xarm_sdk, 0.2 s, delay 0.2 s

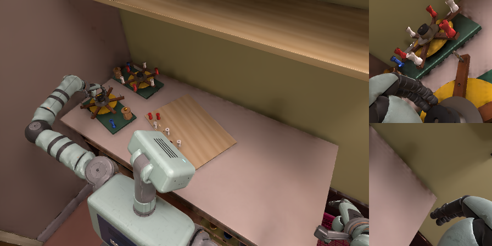R 324 -456 332, 0 0 -100, 100 0 0, 81, tips 13 -10 103, 18 89 104, 3 90 105. L 463 647 94, 0 -2 -100, -99 -11 1, 46, tips 12 -10 104, 21 -68 105, 5 -69 105. Base. Camera 25 -220 919, 51 35 -79, 53 -84 -3
right.set_servo_cartesian([324.3, -455.8, 332.1, -179.9, -0.2, 90.0])
right.set_gripper_position(850)
right.move_thumb(12.6, -10.3, 103.3)
right.move_index(17.8, 89.0, 104.3)
right.move_middle(3.4, 89.6, 105.3)
left.set_servo_cartesian([463.4, 646.7, 94.2, 179.7, -0.9, -83.5])
left.set_gripper_position(480)
left.move_thumb(12.3, -10.1, 104.5)
left.move_index(20.9, -68.0, 105.1)
left.move_middle(5.1, -68.6, 105.5)
base.move(0.0, 0.0, 0.0)

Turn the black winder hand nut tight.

right.set_servo_cartesian([324.4, -455.9, 332.0, -179.8, -0.3, 90.0])
left.set_servo_cartesian([466.6, 647.3, 96.2, 179.7, -0.9, -83.5])
left.set_gripper_position(523)
left.move_thumb(12.4, -7.6, 104.5)
left.move_index(20.4, -69.9, 105.1)
left.move_middle(5.1, -70.8, 105.5)
